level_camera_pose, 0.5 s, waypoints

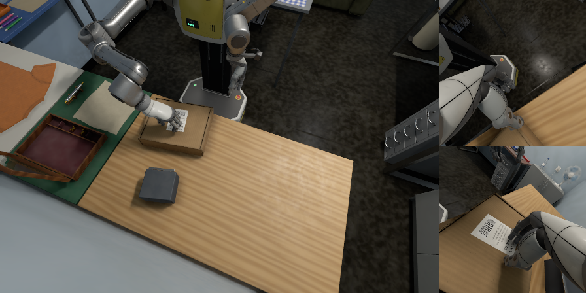R -208 727 448, -3 100 -1, 99 3 -16, 37, tips 14 24 134, 25 78 135, 6 77 136, -11 77 131. L 68 648 571, -21 85 -49, -34 -53 -78, 68, tips 12 -9 134, 25 -93 136, 7 -93 135, -12 -94 131. Base. Camera 812, 1 90 43, 100 -1 0
R448682362497600499599503484037t500500500i500500500m500500500r500500500 L517662393479585451466447422068t500500500i500500500m500500500r500500500 B500500500

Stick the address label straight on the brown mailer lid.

R444673366500600498597500475043t500498500i500502500m500503500r500503500 L517662393479585451466447422069i500501500r500501500
